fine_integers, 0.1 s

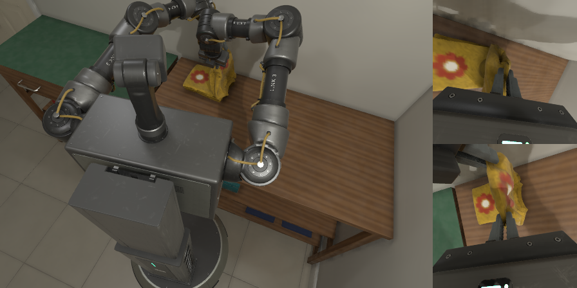R 592 -34 208, 46 0 -89, -14 -99 -7, 8. L 714 -45 208, 13 -46 -88, -13 -88 45, 8. Base. Camera -260 -200 942, 53 8 -84, 22 -97 4
59153,-3409,20769,-30032,2367,-7395,803,71368,-4487,20842,26543,-1311,2130,782,0,0,0

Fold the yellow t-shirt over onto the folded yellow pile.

58796,-5241,22145,-29949,2382,-7467,768,70840,-6219,22217,26440,-1328,1765,763,0,0,-3
